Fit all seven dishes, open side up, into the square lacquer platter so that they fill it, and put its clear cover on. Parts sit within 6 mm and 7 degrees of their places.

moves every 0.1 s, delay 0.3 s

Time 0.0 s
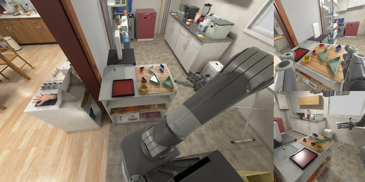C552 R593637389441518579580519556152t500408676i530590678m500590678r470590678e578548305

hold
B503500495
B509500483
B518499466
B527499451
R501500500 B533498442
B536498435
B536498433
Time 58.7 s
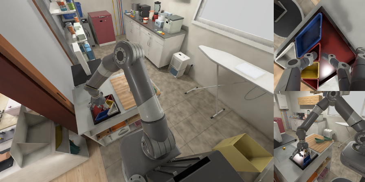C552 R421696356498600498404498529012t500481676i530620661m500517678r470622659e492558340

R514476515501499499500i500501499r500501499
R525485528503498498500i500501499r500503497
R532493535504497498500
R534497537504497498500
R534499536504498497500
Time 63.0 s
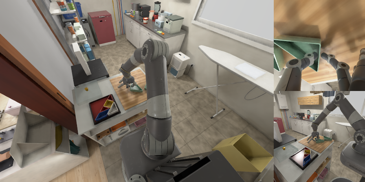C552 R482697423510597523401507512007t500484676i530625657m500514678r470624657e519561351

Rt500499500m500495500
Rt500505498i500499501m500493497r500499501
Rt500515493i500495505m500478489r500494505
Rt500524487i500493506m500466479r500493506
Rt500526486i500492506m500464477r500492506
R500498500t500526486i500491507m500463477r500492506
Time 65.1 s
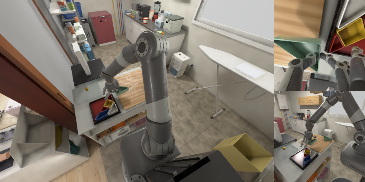C552 R440682390492597524424509435000t500489675i530608670m500509677r470595676e512550339

R456500465500475500500
R461501470500478500500
R468502475500482500500
R479503483500488500500
R487505490500493501500
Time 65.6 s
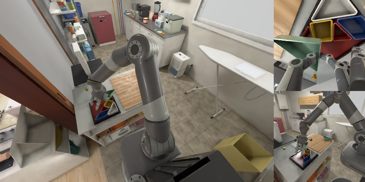C552 R416683370482597517462509408000t500489675i530608670m500509677r470595676e503554341

R494504496500496501500
R499502499
hold
R501500500
hold
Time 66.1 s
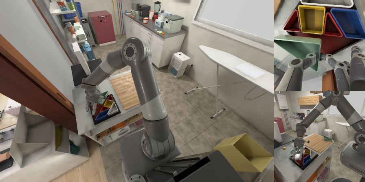C552 R409685365479597514475509404000t500489675i530608670m500509677r470595676e500557343

hold
R500503499e499503503
R500507499500500499500
R501509500
R500510500
R501511497
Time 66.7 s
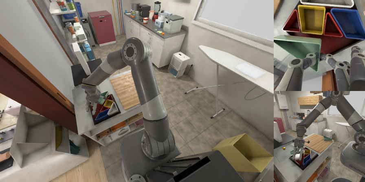C552 R409687365479597514475509404000t500489675i530608670m500509677r470595676e499559344

R501511495
R501511497501501500500
R502509501
R502507503
R502506503
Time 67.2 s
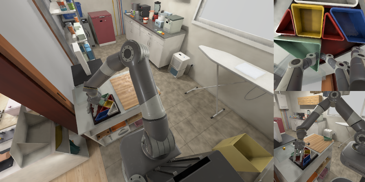C552 R409693364480597514475509404000t500489675i530608670m500509677r470595676e496561345

R501504501499500500500
R501503500
hold
R501500500500500500500
hold
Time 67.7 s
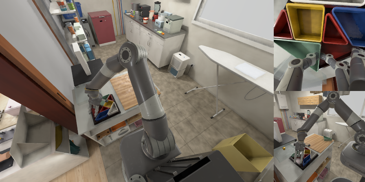C552 R410697365480597513474508404000t500489675i530608670m500509677r470595676e496563347

hold
R500501500500500500500t500513494m500480490
Rt500499500m500499500
Rt500498500m500501500
Rt500497500m500502500
Rt500497500m500503500
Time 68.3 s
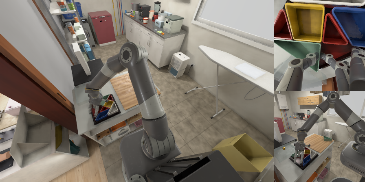C552 R410697365480597513474507404000t500488675i530608670m500511678r470595676e496563347

Rt500494500i500505497m500506500r500508496
Ri500508494m500506500r500517491
R500499500t500496500r500522486
Rr500519487
Ri500512490r500512491
R500495500t500499500r500507494
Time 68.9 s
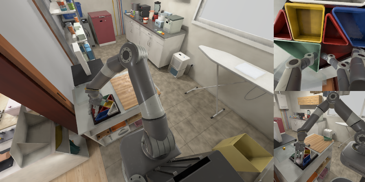C552 R410697365480597513474508404012t500482675i530612668m500517678r470607670e496563347

R500487500r500503497
R504479502499503501500i500505496r500503497
R511474504498509501500i500505496
R519476509497516502500
R529484513495524503500i500502498r500505496
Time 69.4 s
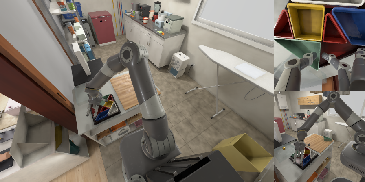C552 R410693365480597513473507404015t500480675i530621660m500518678r470621661e499560345

R535492516494530503500
R537496517494532503500i500502498r500502498
R536498516494531503500e521491493
R537499517494531504500e520492494
R537499517495531504500e517491493
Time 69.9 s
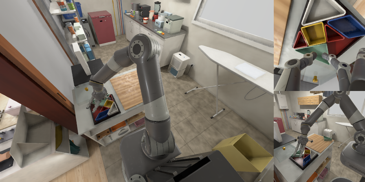C552 R424684371480597514436498423015t500480676i530623659m500518678r470625657e510551340

R536499516495531503500e515492492
R536500516495531503500e514494492
R537500517495531504500e514494492
R537499517495531504500e513494493
R537499517495530504500e513495494
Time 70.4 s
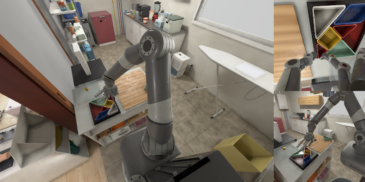C552 R444683381482597515404487474015t500480676i530623659m500518678r470625657e520547336

R536500516495530504500
R536501517495531504500
R536500517495531504500
R537500516496531505500
R537500516496531505500
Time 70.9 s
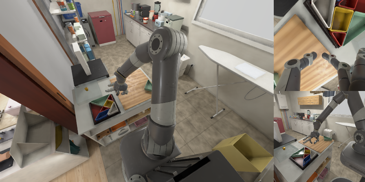C552 R464683390483597516408479533015t500480676i530623659m500518678r470625657e526544332

R537500516496531504500
R536500517496531504500
R536500517496531505500
R537500517496531505500
R537500517496531505500
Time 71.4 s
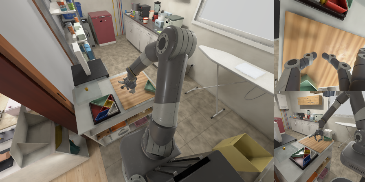C552 R485683399485597518446477581015t500480676i530623659m500518678r470625657e532543331

R536500516496530505500
R536500516496530505500
R537500516497531505500
R537500517497531505500e509504504
R536500517497531505500e510505505
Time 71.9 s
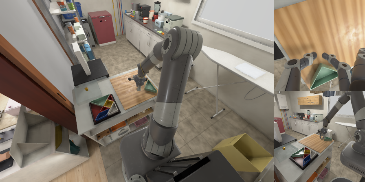C552 R505683409486597518504482598015t500480676i530623659m500518678r470625657e537545332

R536501517497531505500
R536502516497531505500
R536501516497531506500
R534501515497528505500
R529502513498524504500
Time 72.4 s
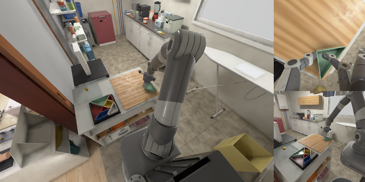C552 R525684418487597520560492579015t500480676i530623659m500518678r470625657e541548335

R521503510499518503500
R514504507499512502500
R509505504499507501500
R503503502500503500500
R500502500
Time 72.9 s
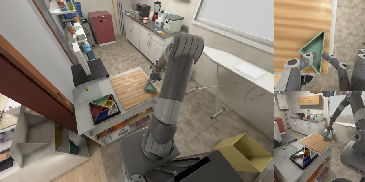C552 R541685425488597521590501544015t500480676i530623659m500518678r470625657e544551339

hold
hold
hold
hold
R500507499
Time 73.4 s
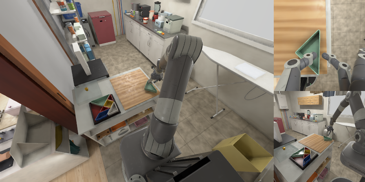C552 R542686426489597521591502540015t500480676i530623659m500518678r470625657e544552339

R500515498
R499518499
R499516499
R500514499
R500511499
R500505500
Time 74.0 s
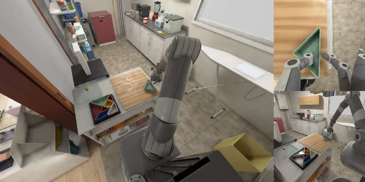C552 R542692426489597521591502541015t500480676i530623659m500518678r470625657e545555342

hold
hold
Rt500504500i500502498m500496500
hold
Rt500504500m500496500
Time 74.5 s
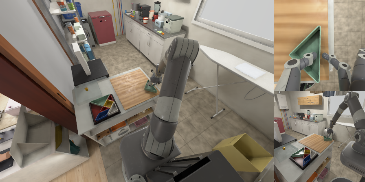C552 R542696425489597521591502541015t500480676i530623659m500518678r470625657e545557344

R500500500t500504500m500496500
Rt500504500m500496500
Rt500504500m500496500
Rt500504500m500501500
Rt500504500m500501500
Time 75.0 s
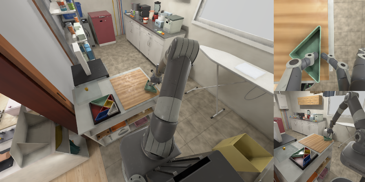C552 R542696425489597521591502541004t500485675i530622660m500513678r470625657e545557344

R500496500t500503498m500492497r500499501
R500489500500500501500t500513493i500499500m500476489r500495505
R496480498499497502500t500521488i500496504m500464480r500493506
R489472494499492501500t500525486i500493506m500463477r500492506
R476472488500484500500i500493505r500491507
R461480480500476500500i500493505m500464478r500494504
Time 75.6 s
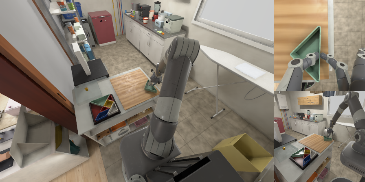C552 R541693425488597521591503541000t500489675i530619662m500510677r470622659e545554341

R453489476500471501500i500493505r500497502e501491488
R451493475499469501500i500493504e501495492
R452496475499468500500e498497496
R451497475499468500500
R451498475499469501500i500494503r500502498
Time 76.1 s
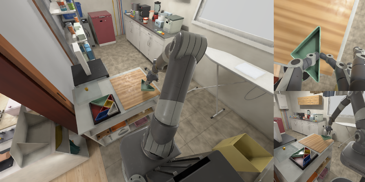C552 R523683416480597514568503574000t500489675i530609669m500509677r470606672e544548334

R451498475499469501500i500493503
R451499475499469501500
R451499475499469501500i500494503
R451500475500469500500
R451500475500469500500
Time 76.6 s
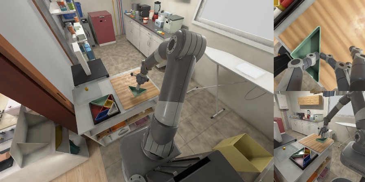C552 R493681400476597499507503600000t500489675i530598674m500509677r470602674e539547334

R450499474499469500500
R450499475499469500500e483509514
R451499475499469501500
R451499475499470501500
R450500475500470500500
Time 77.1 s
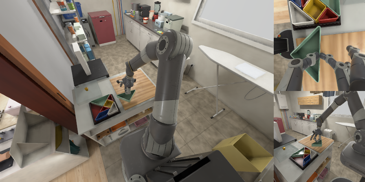C552 R469681387481597486455504589000t500489675i530595676m500509677r470602674e530550340

R449500475500469500500
R450499474500469500500
R451499474500469500500
R450500474500469500500
R450500474500470500500
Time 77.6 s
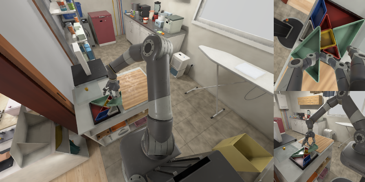C552 R442682372492597477412504548000t500489675i530595676m500509677r470602674e514557347

R450500474500470501500e459521504
R450500474500469501500e457523501
R454501476501471500500e457521496
R461502479501476500500
R472503484500482500500
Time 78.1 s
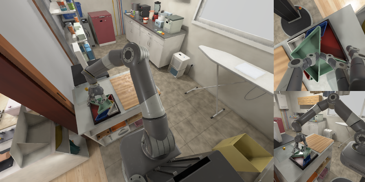C552 R415682358506597476401504491000t500489675i530595676m500509677r470602674e491568349

R482504491500488500500
R489504495500494501500
R495503497501498501500
R500501499
R501499500500500500500
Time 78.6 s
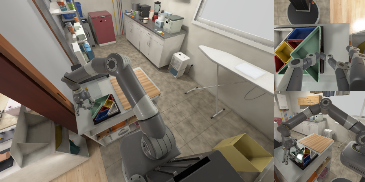C552 R398684349514597480411504455000t500489675i530595676m500509677r470602674e476576346

hold
hold
hold
R500502499501499498500
R500505499502499497500
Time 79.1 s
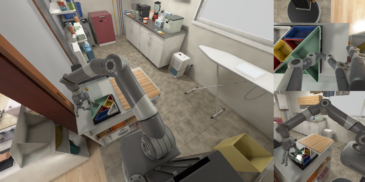C552 R398684349514597480411504455000t500489675i530595676m500509677r470602674e476576346

R500509499
R501511500
R504512502
R504511503
R503510502
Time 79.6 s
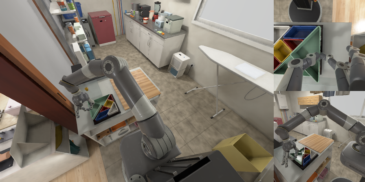C552 R398688348517597482411507454000t500489675i530595676m500509677r470602674e474578346

R502509500
R501508500
R500506500
R500504500
R501503500
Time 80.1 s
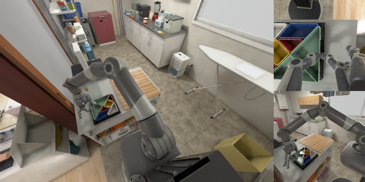C552 R399694349517597482411507454000t500489675i530595676m500509677r470602674e473580347

hold
hold
Rt500518491m500472485r500505497
Rt500506497m500490496r500502499
Rt500499500m500501500r500501500
R500501500t500498500m500502500
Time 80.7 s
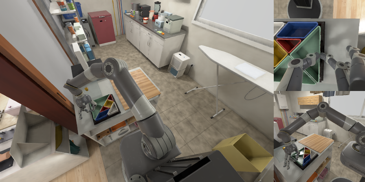C552 R399696349516597482411506454000t500489675i530595676m500509677r470602674e473581347

Rt500497500m500503500
Rt500496500m500503500r500498501
Rt500494500i500515492m500506500r500511493
Ri500519489m500507501r500514491
Rt500496501i500519489m500508502
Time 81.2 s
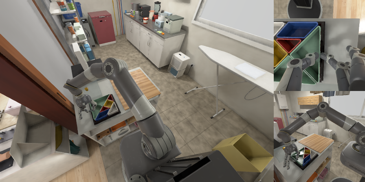C552 R399696349517597482411507454002t500486675i530595676m500512677r470602674e473581347

Ri500515489m500504502r500507495
R500498499i500511491m500500501r500505496
R500492500i500508493m500498500r500505496
R500484500r500507494
R500474501r500507494
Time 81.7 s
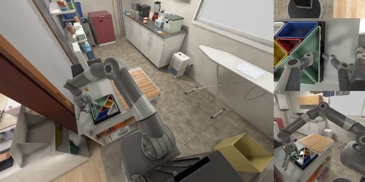C552 R399696349517597482411507454016t500481676i530618663m500520679r470615665e473581347

R500467504501500501500
R498466516504500504500r500503497
R495470529507500506500e515484498
R491480540510500509500e514490501
R488491547512500511500r500503497e513493503
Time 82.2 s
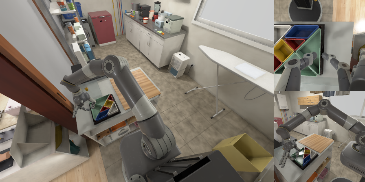C552 R399683351515598484411506454014t500480676i530624657m500518678r470624658e477573345

R485497547513500512500e510497504
R482498547514500512500
R479500545514500513500
R477501545514500513500r500504496
R475502543513500513500
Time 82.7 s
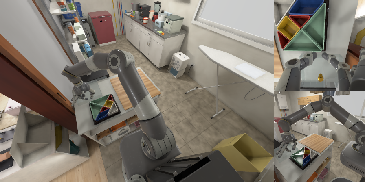C552 R392676374496600504411498455014t500480676i530624657m500518678r470622660e482570346

R472502540513500513500
R474503534512500511500r500503497
R478503526510500509500
R484505518507500507500r500503497e495509503
R490507510505500504500e497508503
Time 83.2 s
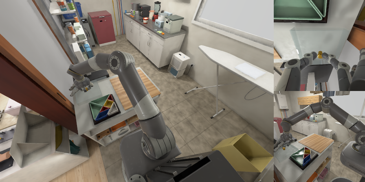C552 R378676398475593527412489454014t500480676i530624657m500518678r470622660e480574348

R495506505503500502500e498504501
R498504501r500503497e499501500
Re501500500
hold
Rr500503497
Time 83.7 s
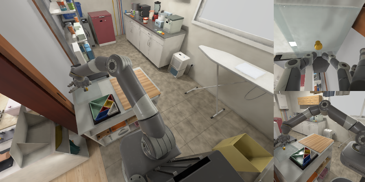C552 R371679405467588535413487453014t500480676i530624657m500518678r470621660e478578349

hold
Rt500496500m500504500r500503497
R500501500t500488500m500512500r500503497
R500502500t500485500m500514500r500503497
R500504500r500503497
R500506500
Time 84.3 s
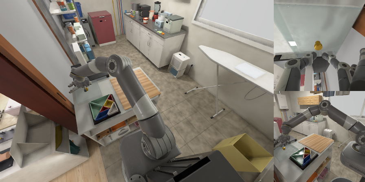C552 R371679405467588535413486453022t500477676i530624657m500522678r470618663e478578349

R501508499
R501510499
R500513499r500506495
R500515500
R500513500
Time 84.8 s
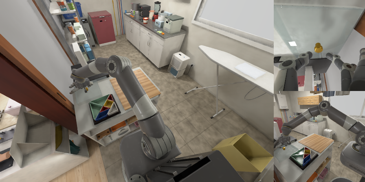C552 R371683405467588535413486453044t500465676i530624657m500532678r470616665e477579349

R501509500r500505496
R501504500r500505496
Rr500505496
Rr500504496
hold
